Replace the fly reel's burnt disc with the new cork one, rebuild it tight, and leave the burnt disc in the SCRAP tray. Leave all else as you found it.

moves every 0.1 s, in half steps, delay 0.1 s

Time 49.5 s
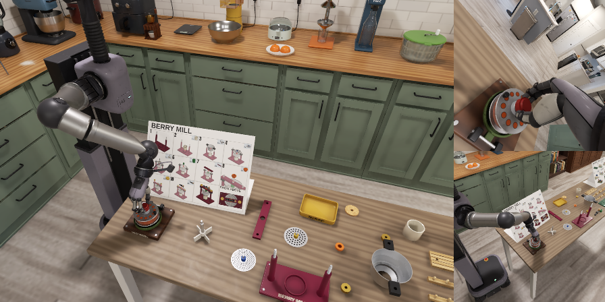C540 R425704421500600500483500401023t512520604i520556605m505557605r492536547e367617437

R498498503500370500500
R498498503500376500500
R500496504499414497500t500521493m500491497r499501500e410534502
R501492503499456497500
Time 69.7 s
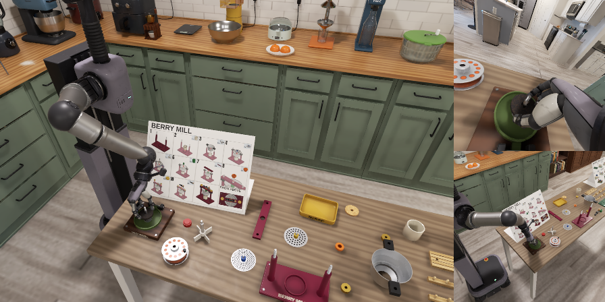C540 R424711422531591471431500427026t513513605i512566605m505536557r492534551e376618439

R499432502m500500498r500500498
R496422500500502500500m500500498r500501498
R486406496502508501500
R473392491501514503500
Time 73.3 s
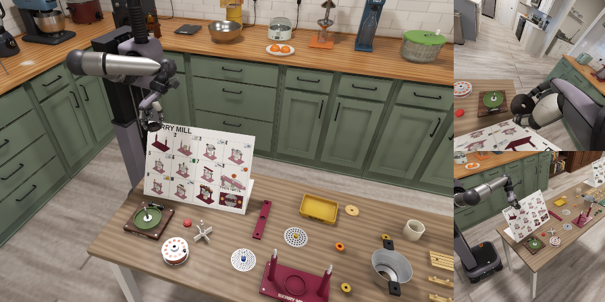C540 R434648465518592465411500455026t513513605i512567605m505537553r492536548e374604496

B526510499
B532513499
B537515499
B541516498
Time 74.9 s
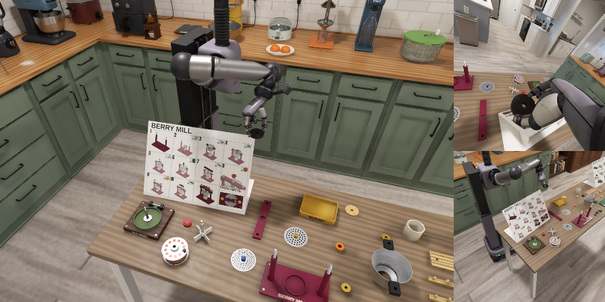C540 R526648453517592464410500457026t512513604i512567605m505537553r492537547e463604486

B567526497
B565525497
B562524498
B559524498
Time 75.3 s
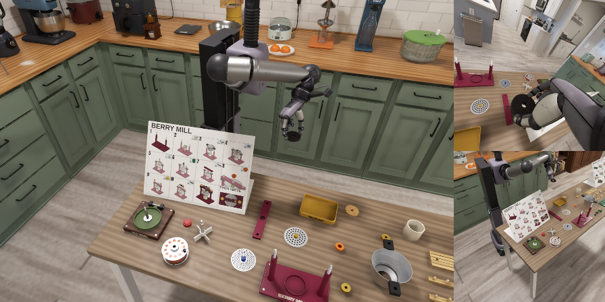C540 R556648448516592464409500458026t512513604i512567605m505537553r492537547e493604482

B556523498
B553521498
B549519498
B544517498
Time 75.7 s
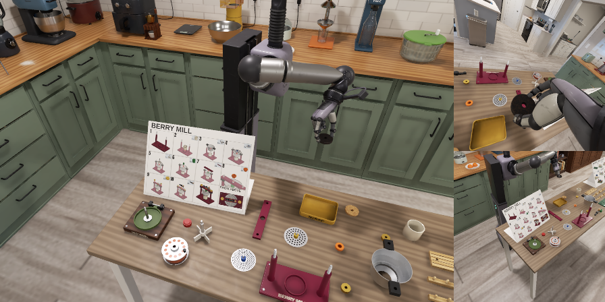C540 R583648444516592464409500459026t512513604i512567605m505537553r492537547e524604478

B538515498
B533513498
B528511499
B522508499
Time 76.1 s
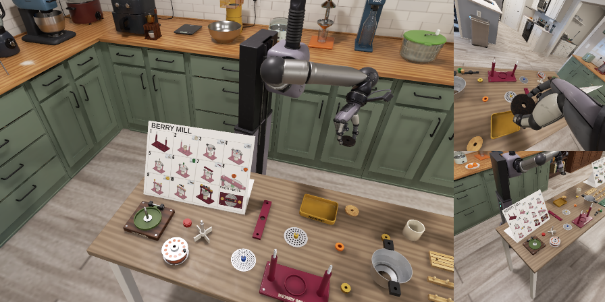C540 R598648442516592464409500459026t512513604i512567605m505537553r492537547e539604475

B516506499
B510504500
hold
hold
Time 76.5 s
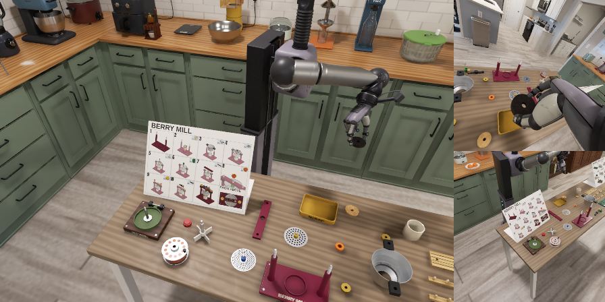C540 R603649441516592464409500459026t512513604i512567605m505537553r492537547e544604475

hold
hold
hold
hold
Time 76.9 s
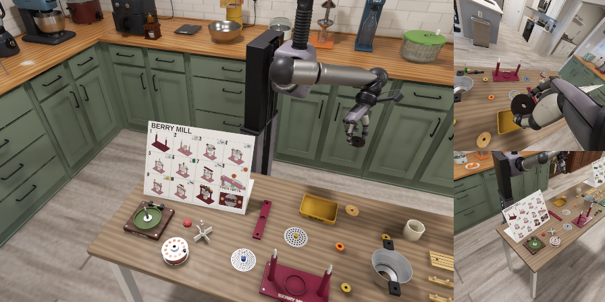C540 R603648441516592464409500459026t512513604i512567605m505537553r492537547e544604475

hold
hold
R493518500500504500500
R488540497500508500500
R478568494500512500500
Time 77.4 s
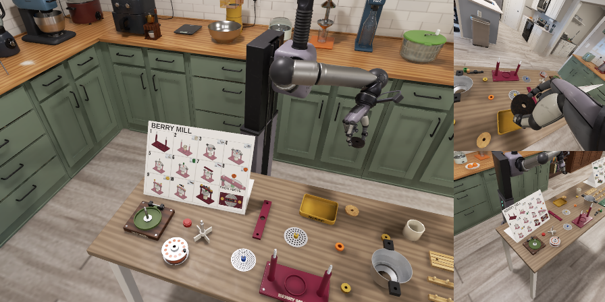C540 R602650441516592464408500460026t512513604i512567605m505537553r492537547e544604474

R473586491500514500500
R469600490500516500500
R465608488498518499500
R464610490497518501500
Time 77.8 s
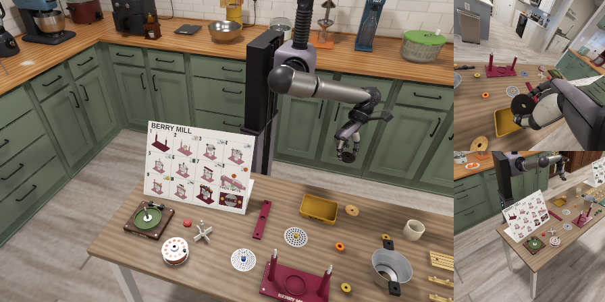C540 R596668438512592462405500470026t512513604i512567605m505537553r492537547e542612471

R464612490497518501500
R464612490498520499500
R462610489498520499500
R465602488498518499500
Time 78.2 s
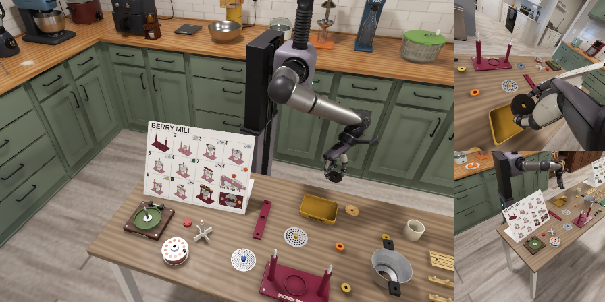C540 R589689436507591460402500482026t512513604i512567605m505537553r492537547e543619468

R469592490498516499500
R476574493498512499500
R482556496498510499500
R489532498
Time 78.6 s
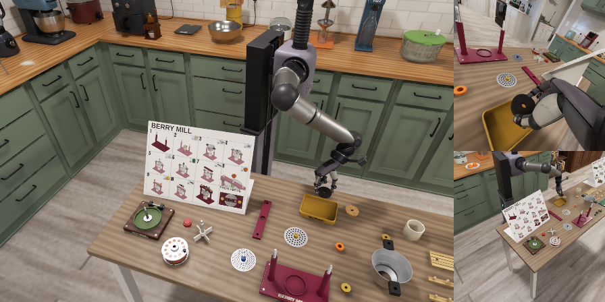C540 R585702434504591459401500489026t512513604i512567605m505537553r492537547e546623466

hold
hold
hold
R500520504
R499544506
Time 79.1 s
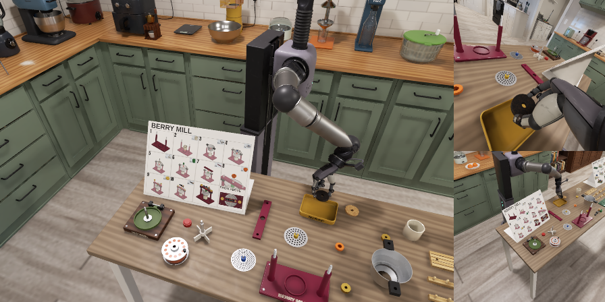C540 R584705434504591458400500491026t512513604i512567605m505537553r492537547e547624466

R499566506
R500574504
R500568504
R499556502
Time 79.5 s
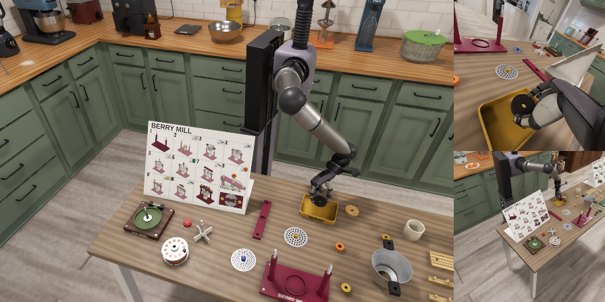C540 R583715435504591458400500491026t512513604i512567605m505537553r492537547e553626464

R499538502
R501526503
R501512503
hold
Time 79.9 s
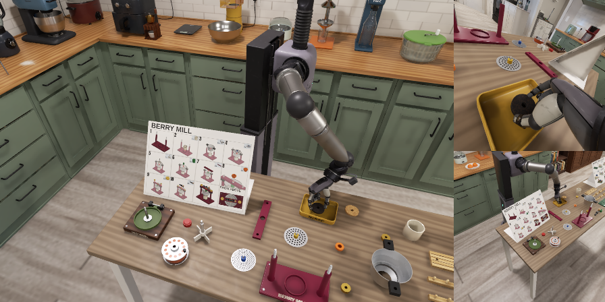C540 R583724435504591458400500491026t512513604i512567605m505537553r492537547e558629464

Rt502515498
hold
hold
hold
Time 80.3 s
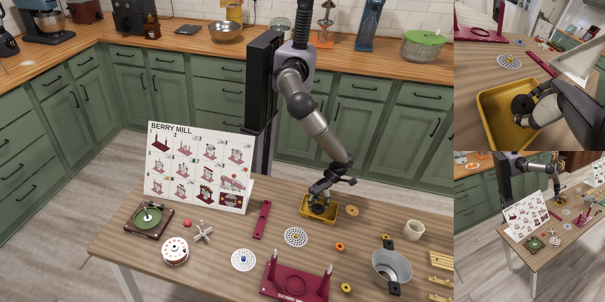C540 R583725435504591458400500491026t512513605i512567605m505537553r492537547e559629464

Rt501511498i502489498
Rt500504500i500496500
Rt500499500i500501500
Rt500498500i500502500
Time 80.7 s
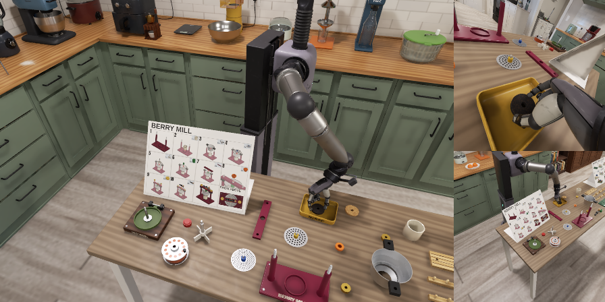C540 R583725435504591458400500491027t513513605i512567605m505537553r492537547e559629464

Rt500497500i500503500
Rt500496500i500504500
Rt500494500i500505500m500499504r500499504
Rt500496500i500502500m500500505r500497505
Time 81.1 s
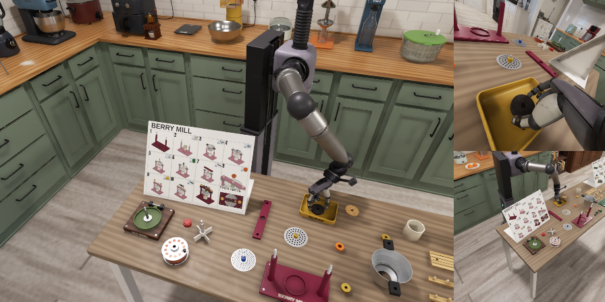C540 R583725435504591458400500491032t513510605i512570605m505537553r492537547e559629464

R501496503m500500506r500498506
R500480512m500500505r500499505
R502458520i501500500m500500504e470488503
R520440529500498500500m500500503r500500502e476480504
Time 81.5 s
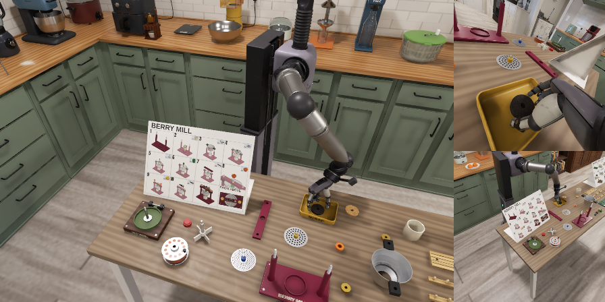C540 R583723436504591458400500491036t513506605i512573605m505537560r492534553e556628464

R543434533500494500500m500500502r500500501e500476504
R577450528499492502500
R602470517499490502500
R613488510499490502500
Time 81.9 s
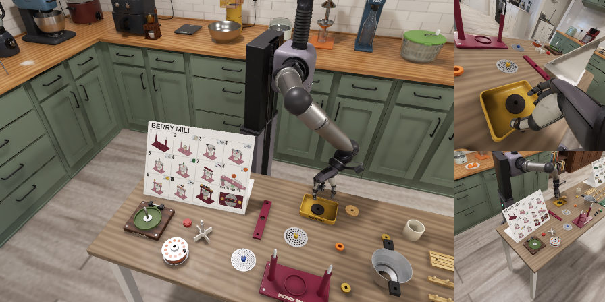C540 R590713440505591458401500488037t513506605i513573605m505537562r492534555e558625464

R609494510500490500500
R587496511500490500500
R565496509
R536496506501496498500
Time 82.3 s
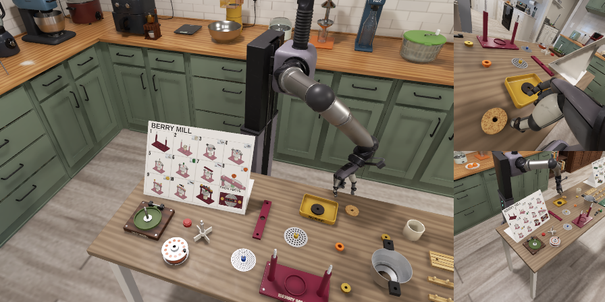C540 R609712441507591458402499483037t513506605i513573605m505537562r492534555e575624466

R517496503
hold
hold
hold
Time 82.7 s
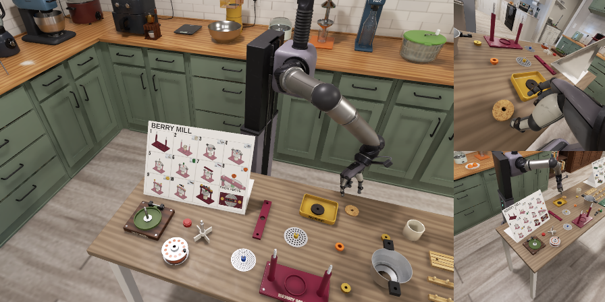C540 R613712442508591459402500481037t513506605i513573605m505537562r492534555e579624467

hold
hold
R499498502
hold
R499498502
R499498502
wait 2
Ri500501500
Rt500496500i500505500
Rt500491500i500511500
Rt500486499i500514499
Rt500487498i500511498
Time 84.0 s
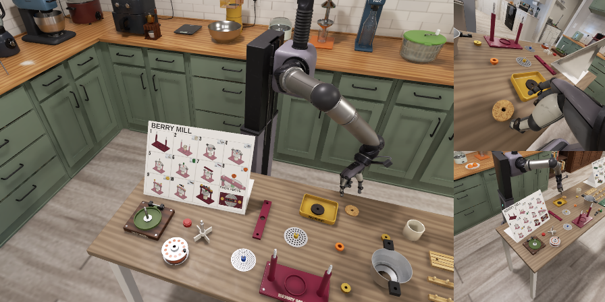C540 R613712442508591459402500481042t513502605i513578606m505537562r492534555e579624467

hold
Rt500496499
hold
hold
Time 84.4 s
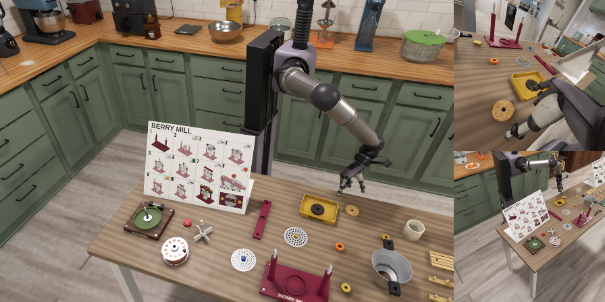C540 R613712442508591459402500481061t512489603i513589604m505537562r492534555e579624467

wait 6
R502518492t500508501i500492500
R505538480497500501500t500510499i500490498
R510560469t500509498i500491497
R510566464t500507495i500494495
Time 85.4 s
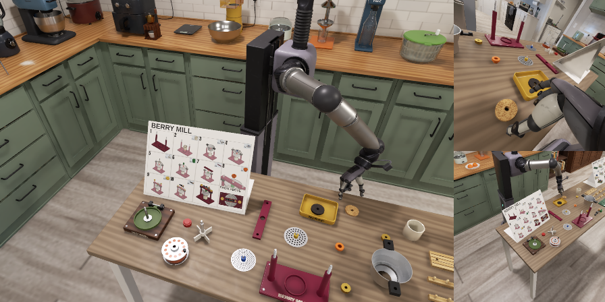C540 R614716439508591458402500481049t513497604i513580603m505537562r492534555e580626467

R509562470t500505496i500497498
R505550477t500505500i500495499m500500499
R503530488t500501498i500500498m500499500
Rt500503499i500498500m500500499
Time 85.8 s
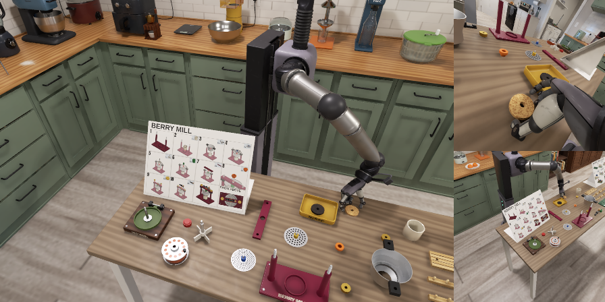C540 R615727434508590458402499481039t513504600i513574600m505537562r492534555e586634468

Rt500507499i500495500m500500498r500500499
Rt499499498i500501499m500500501r500500501
Rm500500501
Rt498499497i499500495
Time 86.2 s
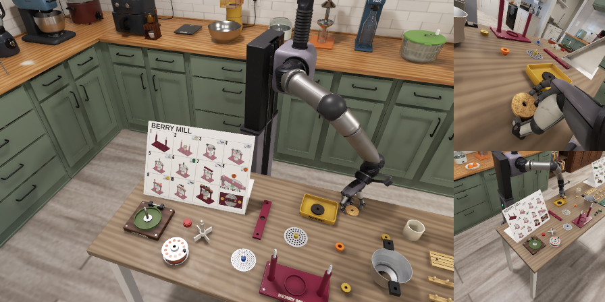C540 R616727433508590458402500481036t514506598i513573599m505536562r492534555e586634468

R499504502t499509493i500490493
R500508500t500511494i501489494
R499510497t500511495i501491496
R499508497t500497503i500502501
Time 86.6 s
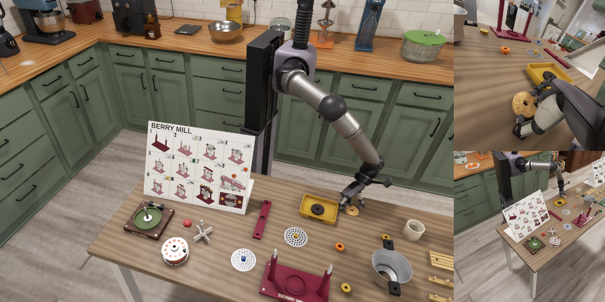C540 R615729433508590458402499481028t513511592i513567592m505536562r492534556e587635468

Rt499500504i500498501m500500498r500500498
Rt500503503i501494500m500500497
Rt499504502i501492499r500500497
R501508498t499506499i501492497m500500497
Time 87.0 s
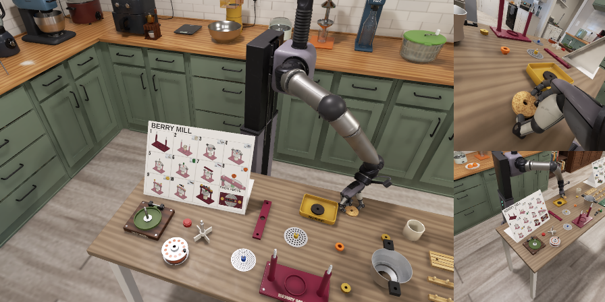C540 R615728433508590458402500481028t514511593i513567593m505537560r492534554e587636468

Rm500500497r500500498
R501504498i501493497r500500498
R500486500t499508498i501491497m500500497r500500498
R500462500r500500498
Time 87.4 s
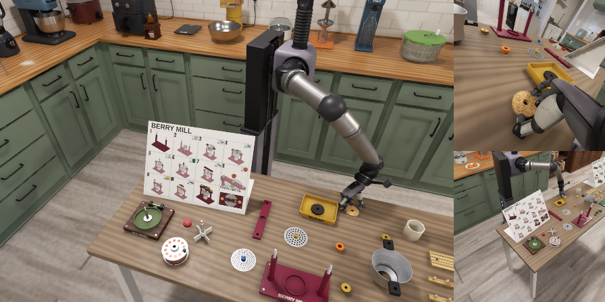C540 R615729433508590458402500481028t513511592i513566592m505537557r492534552e587636468

R500434500
R498414503t501508498m500500498r500500498
R500394504
R501378503
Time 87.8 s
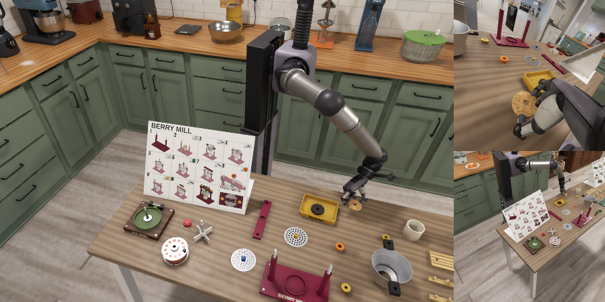C540 R615717433508590458402500481028t512511592i513566592m505537555r492534550e583630467

R501370503500500500500t501508498m500501499r500501498
R499366502e447444503
R499366502
R501366503
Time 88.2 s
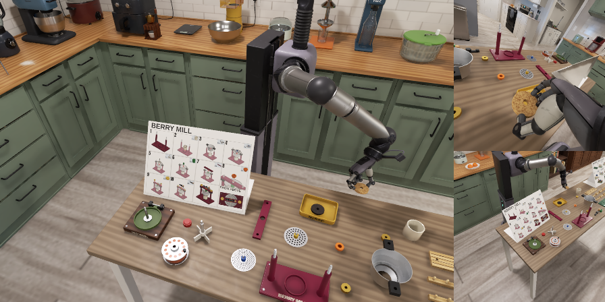C540 R615694433508590458402500481028t513512591i513566592m505537553r492535548e575618467

R501366503
R500368504e471446520
R500374504e485432533
R501382503e493432538
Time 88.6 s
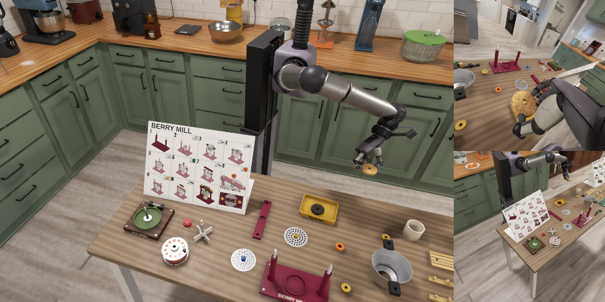C540 R615671433508590458402500480027t513512591i513566592m505538553r492535547e567609470

R501402503e495448532
R501426503
R499458502
hold
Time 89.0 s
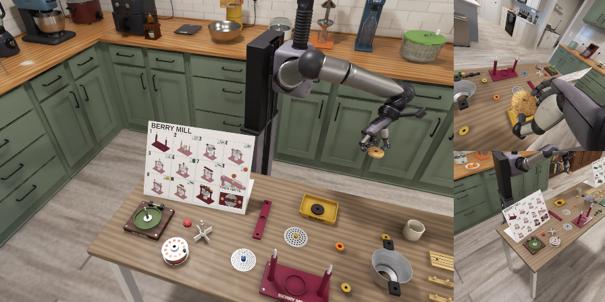C540 R615654433508590458402500481027t513512591i513566592m505538553r492535547e565599476

hold
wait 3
R501500503
R502500504
hold
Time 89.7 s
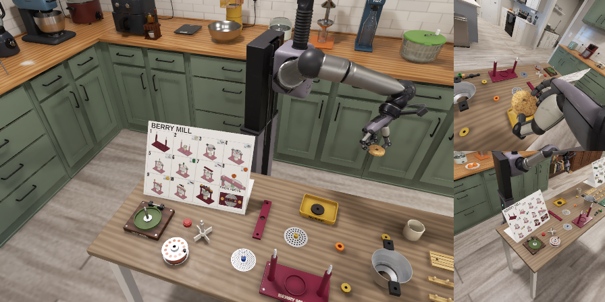C540 R615653433508590458402500481027t513512591i513566592m505538553r492535547e566599476

hold
hold
hold
B497499500
B492497500
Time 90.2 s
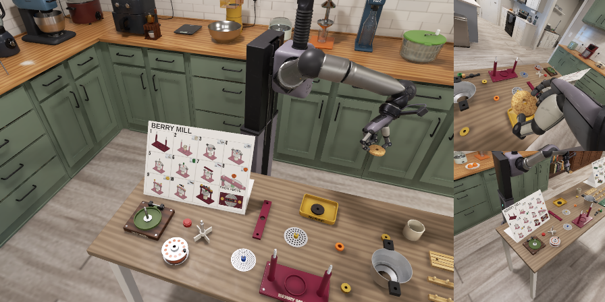C540 R616653433508590458402500481027t513512591i513566592m505538553r492535547e566599476

B485494501
B479491501
B473489501
B468487501
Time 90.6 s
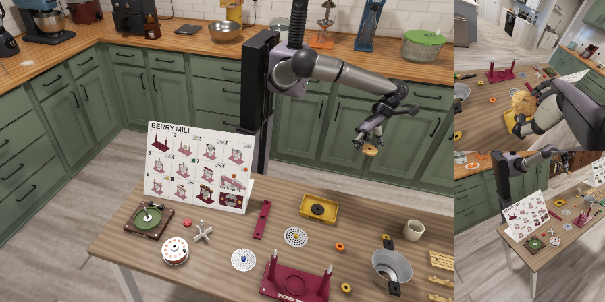C540 R607653434508590458402500480027t513512591i513566592m505538553r492535547e556599477

B462485502
B457483502
B453481502
B449480502
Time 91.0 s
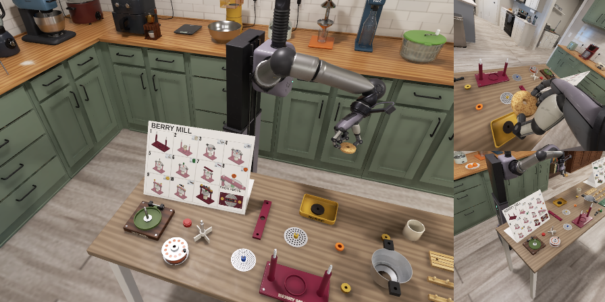C540 R588653438508590458402500480027t513512591i513566592m505538553r492535547e538599480

B444478502
B441476502
B438475502
B436474502
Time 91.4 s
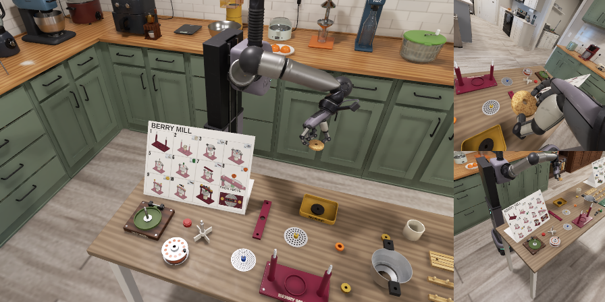C540 R562653442509590458402500479027t513512591i513566592m505538553r492535547e512599484

B434474503
B433473503
B432473503
B431472503
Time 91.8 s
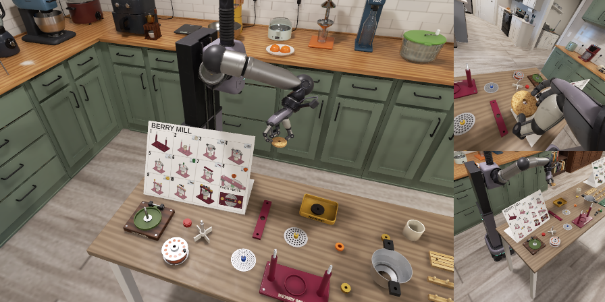C540 R533653446509590458402500478027t513512591i513566592m505538553r492535547e482599488

R499498502 B431472503
B433473502
B434474502
B436474502
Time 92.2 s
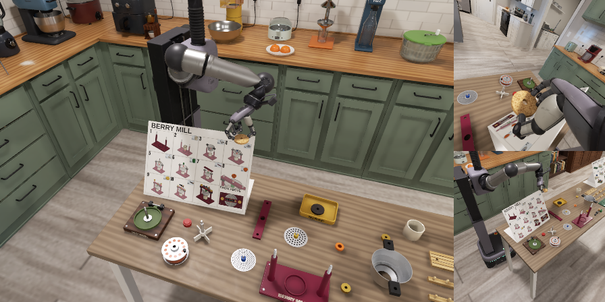C540 R502653450509590458403500478027t513512591i513566592m505538553r492535547e451599492

B438475503
B442477503
B445478502
B449479502
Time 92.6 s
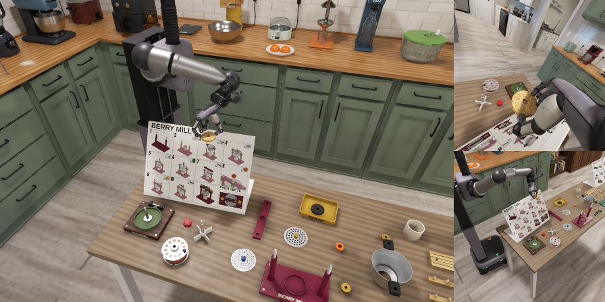C540 R479653454510590458403500477027t513512591i513566592m505538553r492535547e431599494

B453481502
B458483502
B463485501
B468488501
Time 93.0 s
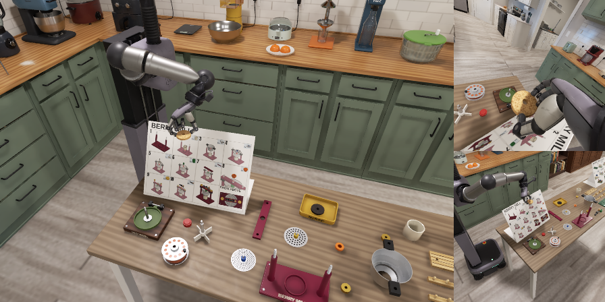C540 R459653456510590458403500476027t513512591i513566592m505538553r492535547e410599496

B474490501
B480492501
B486494501
B492497500
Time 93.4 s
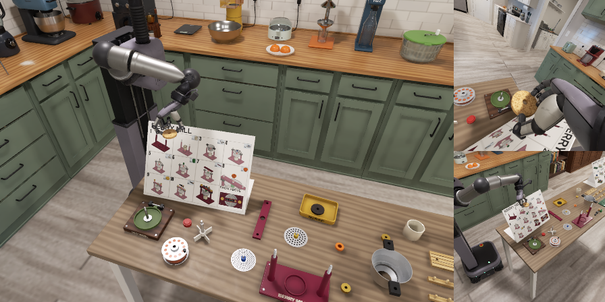C540 R447653458510590458403500476027t513512591i513566592m505538553r492535547e396598498

B497497500
B499490500
B499478501
B499464502
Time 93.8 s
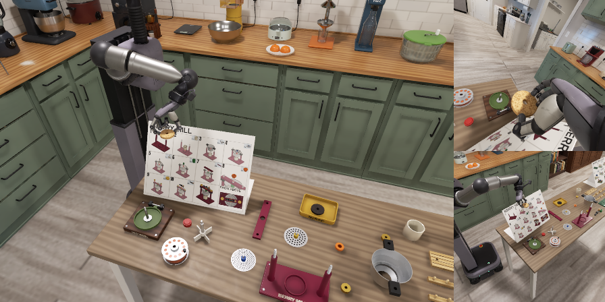C540 R446653456510590458403499476027t513512591i513566592m505538553r492535547e394598497

B498453502
B498445502
B498439502
B498437502
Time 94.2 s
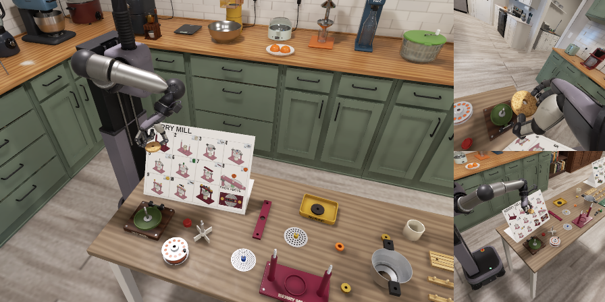C540 R436653437510590458403500476027t513512591i513566592m505538553r492535547e386599480

B497438502
B498441503
B498447503
B498457502
